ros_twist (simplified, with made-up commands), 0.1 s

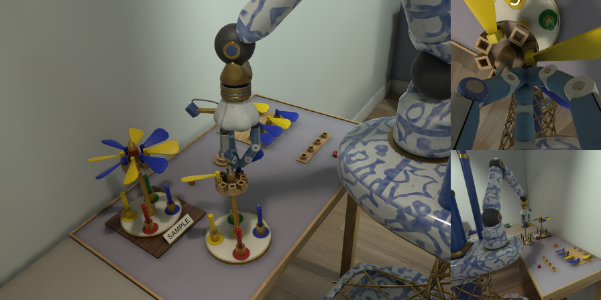R 315 330 219, -1 10 -99, 12 -99 -11, 0, tips 0 -7 147, 7 3 146, -8 3 147. Base. Camera -210 798 761, 62 -52 -59, -69 -71 -10

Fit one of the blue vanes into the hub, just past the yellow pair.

twist: {linear: {x: 0.010, y: -0.001, z: 0.109}, angular: {x: 0.00, y: 0.00, z: 0.00}}
gripper: {position: 0.000}
thumb: {thumb_x: 0.000, thumb_y: 0.000, thumb_z: 0.000}
index: {index_x: 0.000, index_y: 0.000, index_z: 0.000}
middle: {middle_x: 0.000, middle_y: 0.000, middle_z: 0.000}
cmd_vel: {linear: {x: 0.000, y: 0.000}, angular: {z: 0.00}}
